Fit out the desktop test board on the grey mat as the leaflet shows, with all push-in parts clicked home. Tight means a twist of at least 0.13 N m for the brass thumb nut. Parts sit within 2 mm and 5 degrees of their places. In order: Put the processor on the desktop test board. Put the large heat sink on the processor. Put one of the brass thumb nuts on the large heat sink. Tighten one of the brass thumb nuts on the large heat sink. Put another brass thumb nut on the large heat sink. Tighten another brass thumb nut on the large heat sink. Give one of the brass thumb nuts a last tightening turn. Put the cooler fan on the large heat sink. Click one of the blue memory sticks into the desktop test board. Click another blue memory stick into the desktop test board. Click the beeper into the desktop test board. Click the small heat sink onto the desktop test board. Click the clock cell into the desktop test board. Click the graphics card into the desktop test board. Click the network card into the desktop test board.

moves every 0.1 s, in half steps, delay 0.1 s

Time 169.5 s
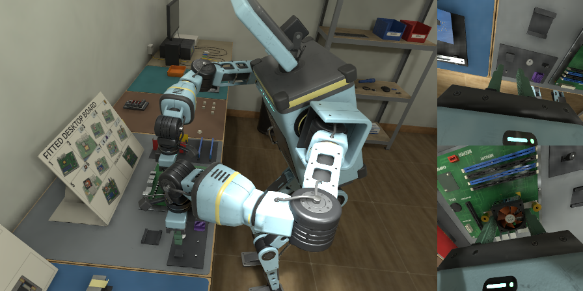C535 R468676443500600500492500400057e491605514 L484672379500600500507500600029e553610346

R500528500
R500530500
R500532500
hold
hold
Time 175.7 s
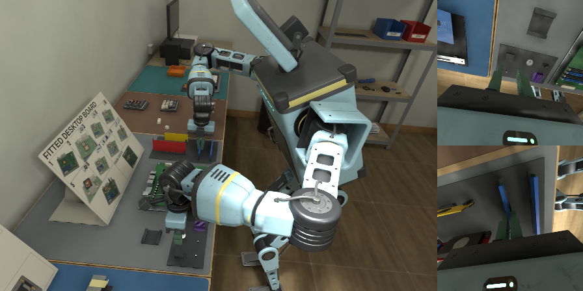C535 R493685511501600500600499493004e492608584 L484672379500600500507500600029e553610346

R499440479
R497448455
R493464424
R491478400
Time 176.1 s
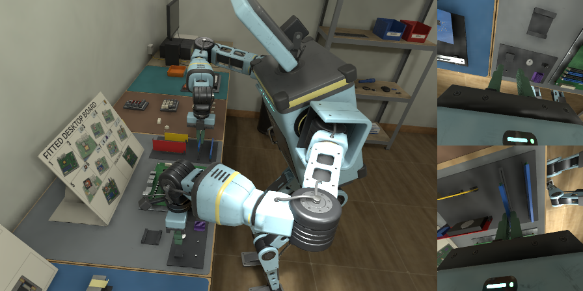C535 R492675502501600500600499493004e489601576 L484672379500600500507500600029e553610346

R494490390e470494394
R494494387
R493498388
R493502388
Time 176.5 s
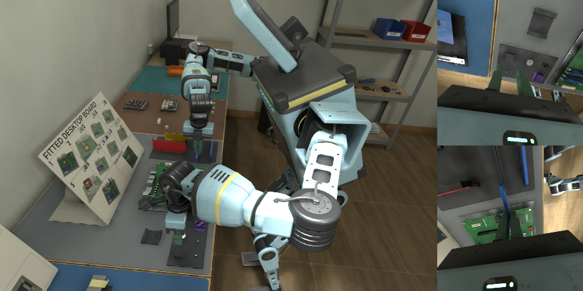C535 R490674475501600500600499493004e484601551 L484672379500600500507500600029e553610346

R493508388
R491510390
R492514393
R492518398
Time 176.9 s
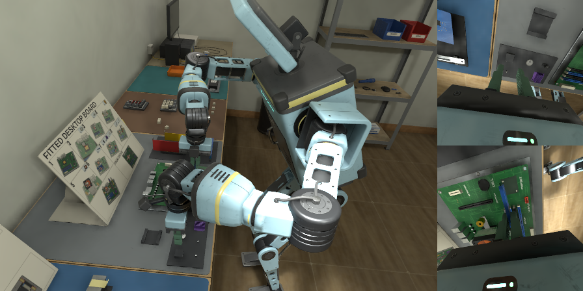C535 R489677451501600501600499493004e486606528 L484672379500600500507500600029e553610346

R494522422
R495522454
R496516482
R498506496
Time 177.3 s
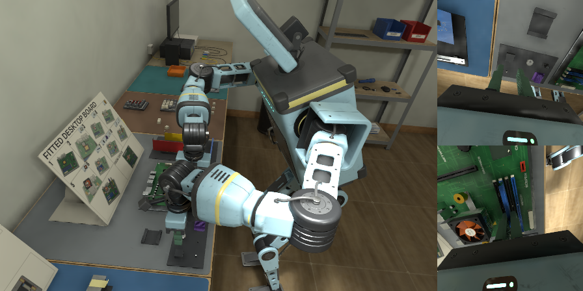C535 R488680442500600500600500493004e490610516 L484672379500600500507500600029e553610346

hold
hold
R494506501
R493512502
R496516502
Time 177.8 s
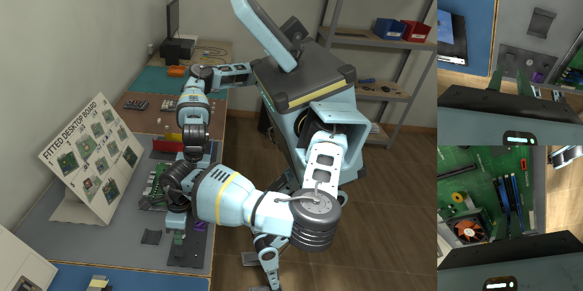C535 R488681442500600500600500493004e490611516 L484672379500600500507500600029e553610346

R498516499
R500514500
R500512500
R499512502
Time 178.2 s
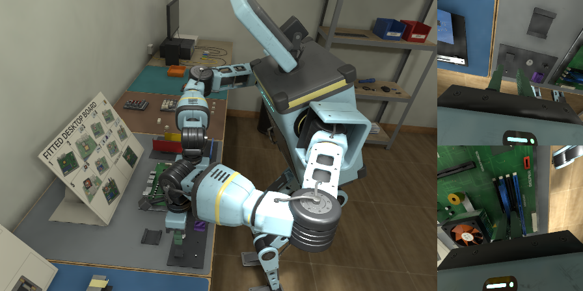C535 R488684442500600500600500493004e490612516 L484672379500600500507500600029e553610346

hold
hold
hold
R498508499
R498514499
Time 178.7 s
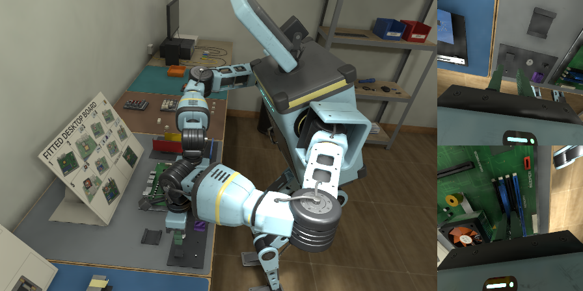C535 R488685442500600500600500493004e490613516 L484672379500600500507500600029e553610346

R497520500
R497526500
hold
hold
hold
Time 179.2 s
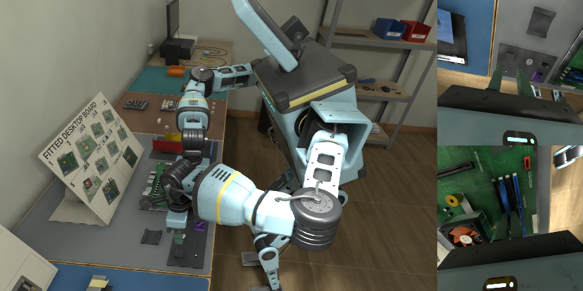C535 R488685442500600500600500493004e490613516 L484672379500600500507500600029e553610346

hold
R497530500
R497532500
hold
hold
R497536500
R497538500
hold
hold
R498542499
R497544500
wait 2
R497548500e502516497
R498550499
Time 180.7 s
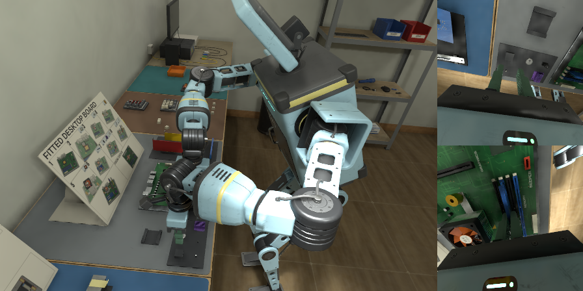C535 R488685442500600500600500493004e490612515 L484671379500600500507500600029e553610346

hold
hold
R495504496
hold
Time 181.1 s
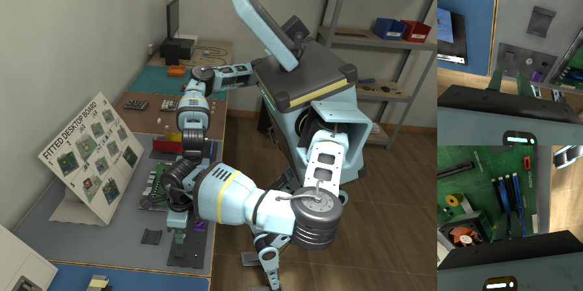C535 R488685442500600500600500493004e490612515 L484672379500600500507500600029e553610346

hold
hold
hold
R492500497
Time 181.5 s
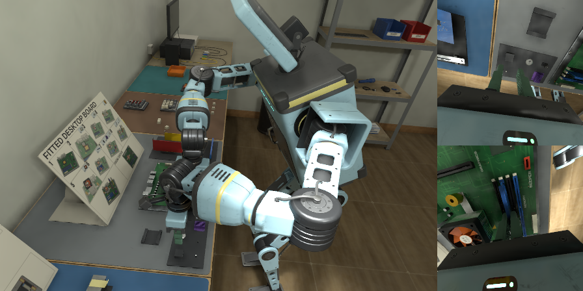C535 R488685442501600500600499493004e490612515 L484671379500600500507500600029e553610346

R490498497499500502500
hold
R488496499
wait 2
R488496499499500502510
R488496499499500502509
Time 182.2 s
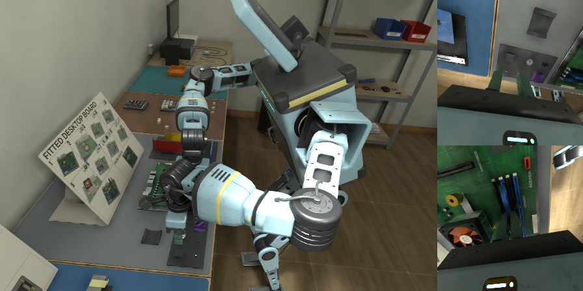C535 R487685442501600500600499493007e490612516 L484672379500600500507500600029e553610346

hold
hold
L500502500
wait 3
R498474503
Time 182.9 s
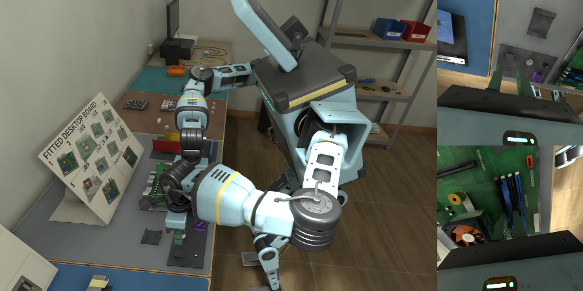C535 R487685442501600500600499493014e490612516 L484672379500600500507500600029e553610346

R500448513
R508434542499500502503
R520434573500500500504
R526448594
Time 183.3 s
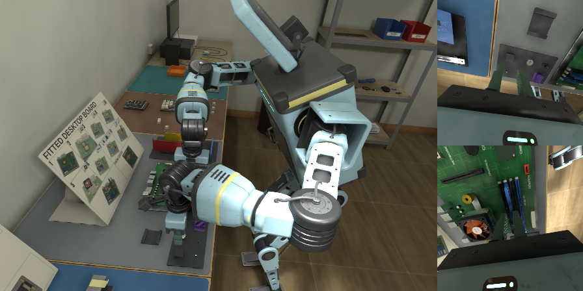C535 R488674448500600499600500493017e487603526 L484672379500600501507499600029e553610346

R529464600
R529476603
R531484607503500500505
R530494609e504480599
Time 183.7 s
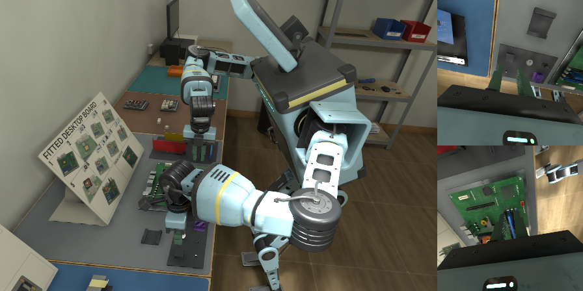C535 R495666472500600499600500493022e484598547 L484672379500600501507499600029e553610346

R530502609
R530510609
R530520609501500498504
R529534600
